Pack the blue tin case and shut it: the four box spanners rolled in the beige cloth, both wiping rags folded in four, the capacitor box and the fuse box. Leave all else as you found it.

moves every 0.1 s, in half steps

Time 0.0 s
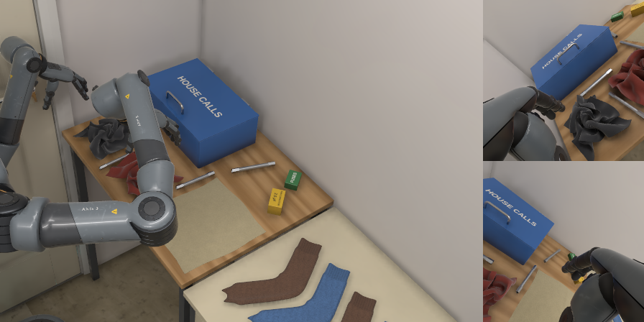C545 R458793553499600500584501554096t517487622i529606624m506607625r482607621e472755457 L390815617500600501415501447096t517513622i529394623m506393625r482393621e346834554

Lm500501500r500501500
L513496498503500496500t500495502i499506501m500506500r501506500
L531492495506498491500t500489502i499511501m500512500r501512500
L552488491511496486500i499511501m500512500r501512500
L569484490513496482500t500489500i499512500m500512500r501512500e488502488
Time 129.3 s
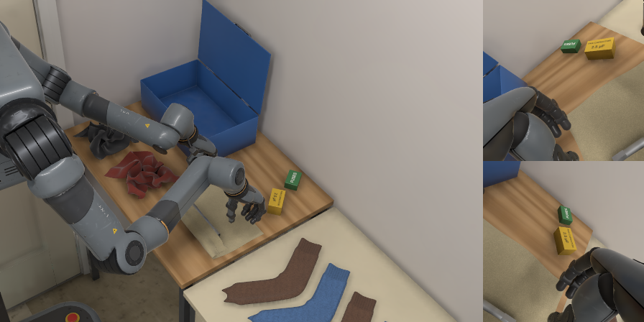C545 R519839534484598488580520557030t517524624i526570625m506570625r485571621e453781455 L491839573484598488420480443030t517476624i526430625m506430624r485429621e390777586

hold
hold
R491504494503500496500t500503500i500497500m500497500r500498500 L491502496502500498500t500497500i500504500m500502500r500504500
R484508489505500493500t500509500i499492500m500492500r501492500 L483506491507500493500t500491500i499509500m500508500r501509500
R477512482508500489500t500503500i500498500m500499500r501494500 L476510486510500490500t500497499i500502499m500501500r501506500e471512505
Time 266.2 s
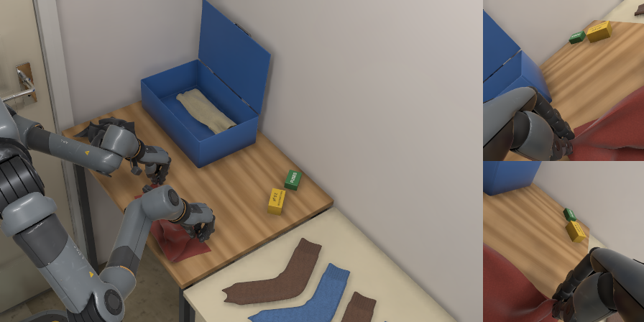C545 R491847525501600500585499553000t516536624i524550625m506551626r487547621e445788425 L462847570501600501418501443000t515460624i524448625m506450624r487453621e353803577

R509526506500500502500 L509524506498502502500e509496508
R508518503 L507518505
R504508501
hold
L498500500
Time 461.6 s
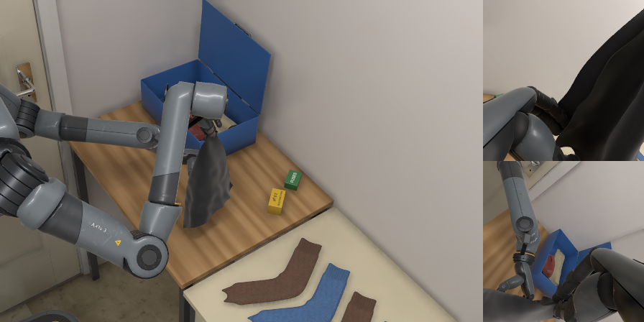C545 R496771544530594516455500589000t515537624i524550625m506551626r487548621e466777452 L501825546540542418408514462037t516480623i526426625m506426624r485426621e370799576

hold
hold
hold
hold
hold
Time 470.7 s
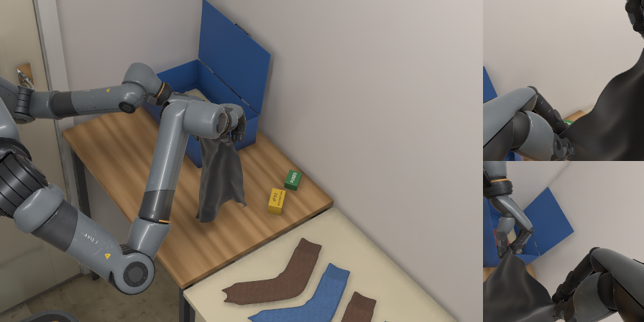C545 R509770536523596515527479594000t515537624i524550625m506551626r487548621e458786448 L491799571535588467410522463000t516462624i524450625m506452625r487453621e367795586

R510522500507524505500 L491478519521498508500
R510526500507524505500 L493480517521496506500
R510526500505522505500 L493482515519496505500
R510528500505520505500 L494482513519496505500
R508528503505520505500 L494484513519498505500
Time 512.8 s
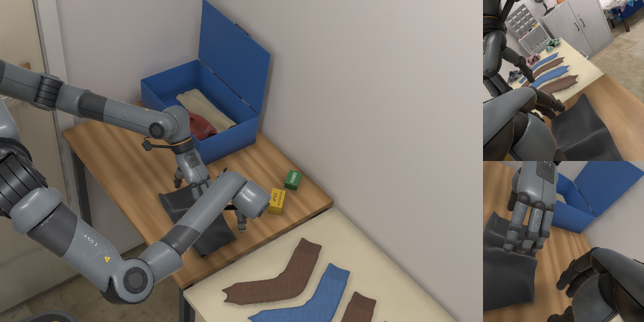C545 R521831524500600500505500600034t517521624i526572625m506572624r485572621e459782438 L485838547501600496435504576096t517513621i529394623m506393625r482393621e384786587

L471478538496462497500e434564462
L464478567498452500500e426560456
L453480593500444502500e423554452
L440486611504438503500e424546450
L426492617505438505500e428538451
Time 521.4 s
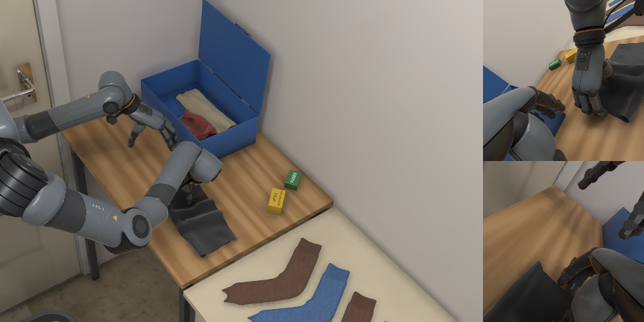C545 R477858569500600500447500585049t517513623i527579625m506578624r485579621e454788475 L456831591500600500400500496096t517513621i529394623m506393625r482393621e350807566

R503506492t500504500i500495500m500495500r500495500
R503506492t500504500i500495500m500495500r500495500
R503506492t500504500i500495500m500495500r501494500
R503506492t500504500i500495500m500495500r501494500
R503506492i499495500m500495500r501494500
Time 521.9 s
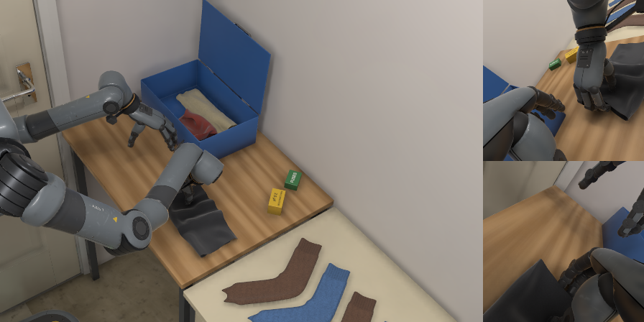C545 R478858568500600501447500585035t517520623i526572625m506570624r485570621e454788474 L456831591500600500400500496096t517513621i529394623m506393625r482393621e350807566

R503506492t500503501i499495500m500495500r501494500
R503506492t500503501i499495500m500495500r501494500
R505506493t500504500i499494500m500495500r501494500
R505508493t500505500i499494500m500495500r501494500
R505508493t500505500i499494500m500495500r501494500
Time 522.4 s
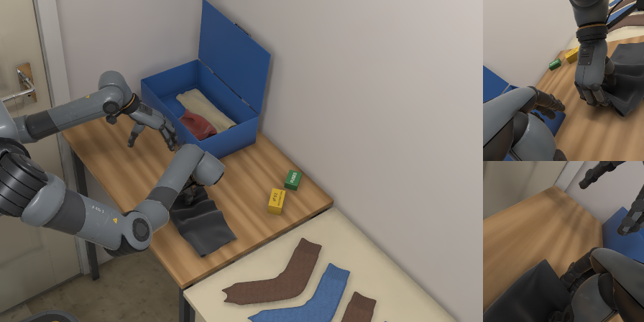C545 R479858567500600501447499585021t517526623i525563625m506562625r486561621e454788473 L456831591500600500400500496096t517513621i529394623m506393625r482393621e350807566

R503506492i499494500m500495500r501494500
R503506492t500504500i499494500m500495500r501494499
R503508492t500504500i499493500m500495500r501494499
R505508493t500504500i499493499m500495500r501494500
R506508491t500505500i499492499m500494500
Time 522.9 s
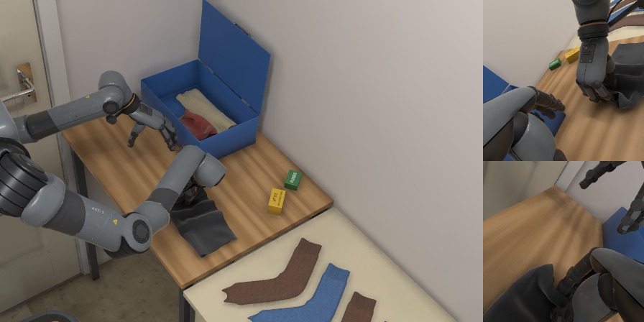C545 R480858566500600501447499585010t517531624i524556626m506557625r487553621e454788472 L456831591500600500400500496096t517513621i529394623m506393625r482393621e350807566

R506508491t500505500i499492498m500494499r500495500
Rt499505500m500494499
R503508494t500503499i500497499m500497499
Rt501513496i499492497m500495498
Rt502524491i499485494m500492496
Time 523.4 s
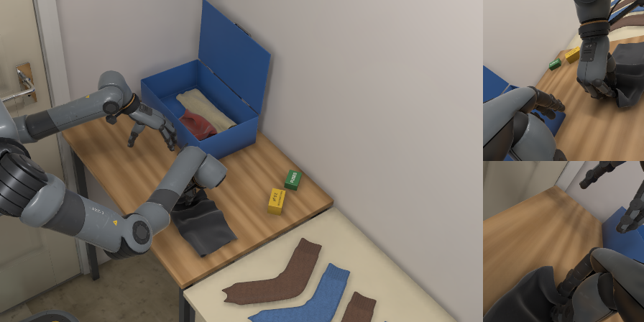C545 R481858565500600501447499585003t517533624i524551625m506552625r487547621e455788471 L456831591500600500400500496096t517513621i529394623m506393625r482393621e350807565

Rt503531487i498481492m500490495
R501506496
R501502496
R501496496t504531487i499483492m500489494
R500488498
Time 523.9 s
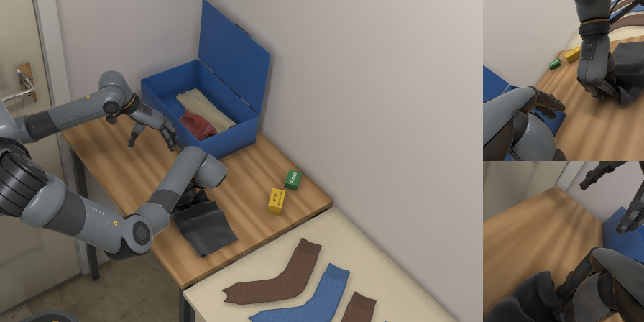C545 R481857564500600501447499585000t515536623i524549624m506550625r487547621e455788470 L456831591500600500400500496096t517513621i529394623m506393625r482393621e350807566

R500480500
R500476498
R501478496502500500500
R503478496504500503500
R503480494
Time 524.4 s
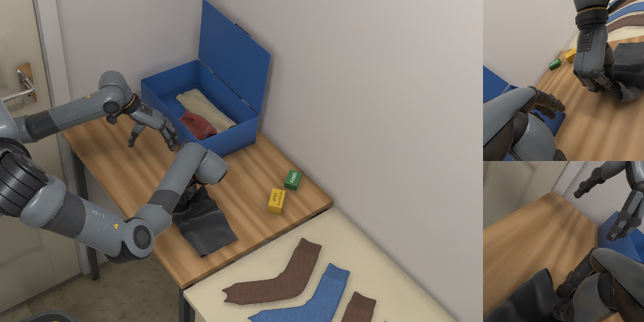C545 R481852564499600502447498585000t515536623i524549625m506550625r487547621e456788468 L456831591500600500400500496096t517513621i529394623m506393625r482393621e350807566

R505478495504500503500
R503480494
R501484496502498502500
R500490498
R502494500502500500500
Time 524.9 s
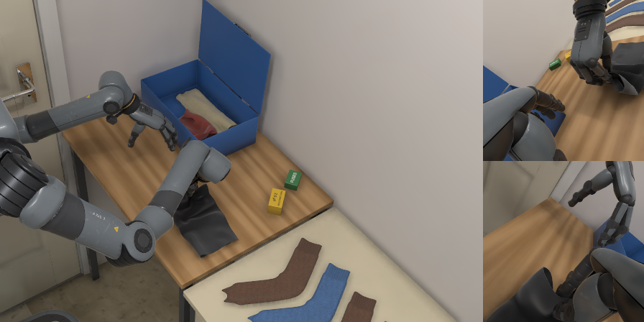C545 R482847562497600504446495584000t515536623i524549625m506550625r487547621e457787466 L456831591500600500400500496096t517513621i529394623m506393625r482393621e350807566

hold
hold
hold
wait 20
R503494494502500500500
R506488489504500503500
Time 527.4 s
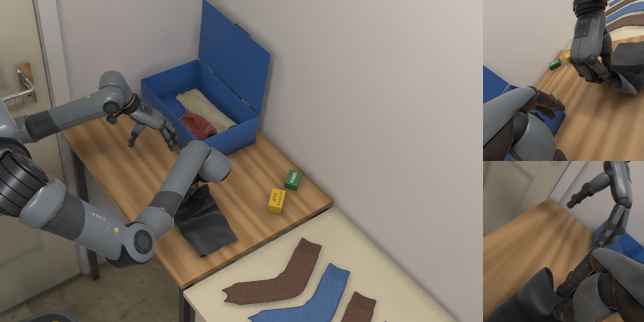C545 R482846562497600506447494584000t515536623i524549625m506550625r487547621e457787465 L456831591500600500400500496096t517513621i529394623m506393625r482393621e350807566

R511482482505500505500
R512478478505500505500
R514478476507500505500
R514480476507500505500
R517486475509500506500
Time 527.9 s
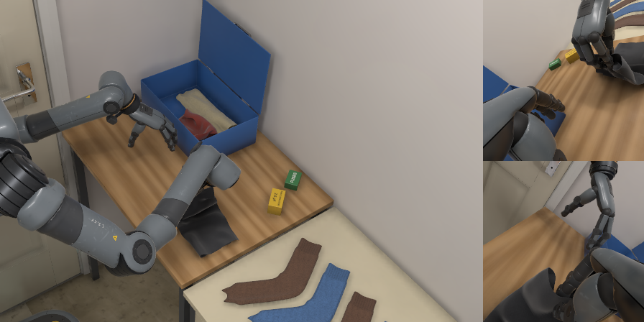C545 R486840556493599512447486584000t515536623i524549625m506550625r487547621e458787459 L456831591500600500400500496096t517513621i529394623m506393625r482393621e350807566

R517492471511500506500
R518496469513500508500
R520498469511500508500
R520502469511500508500
R519504471513500508500
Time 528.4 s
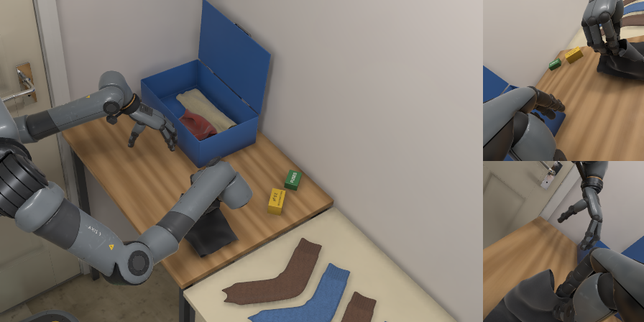C545 R491840548486596523449473581000t515536623i524549625m506550625r487547621e457788453 L456831591500600500400500496096t517513621i529394623m506393625r482393621e350807566

R519508471511500508500
R517512471511500508500
R517516473511500508500
R517518475511500506500
R517518475509500506500
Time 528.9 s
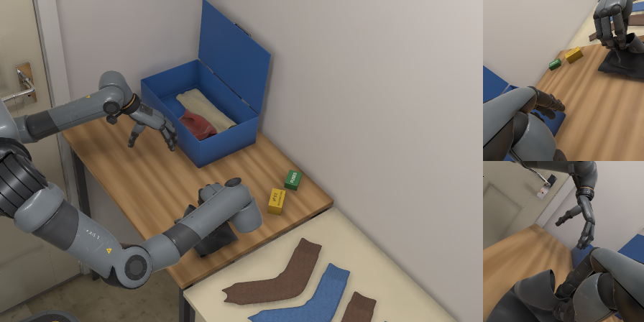C545 R496843541479592533451461578000t515536623i524549625m506550625r487547621e456788452 L456831591500600500400500496096t517513621i529394623m506393625r482393621e350807566

R515520474509500508500
R514522476509500506500
R514524480509500506500
R511520484507500505500
R508516487504500503500
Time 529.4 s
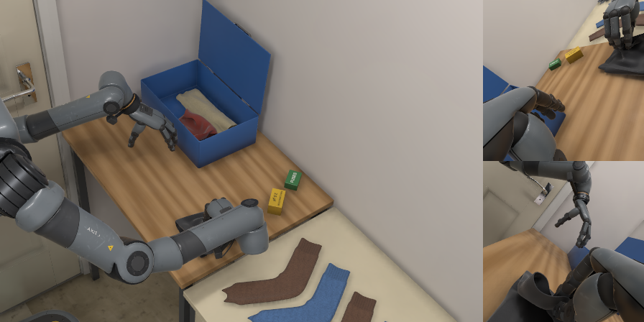C545 R499849535474588541454452574000t515536623i524549625m506550625r487547621e457787455 L456831591500600500400500496096t517513621i529394623m506393625r482393621e350807566

hold
hold
hold
hold
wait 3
R500500498502500500500
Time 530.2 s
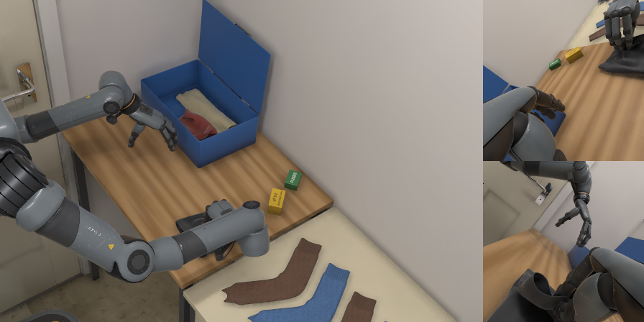C545 R499850535474588541454452574000t515536623i524549625m506550625r487547621e457787456 L456831591500600500400500496096t517513621i529394623m506393625r482393621e350807566

hold
hold
hold
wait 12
R500504498
R503508494502500500500
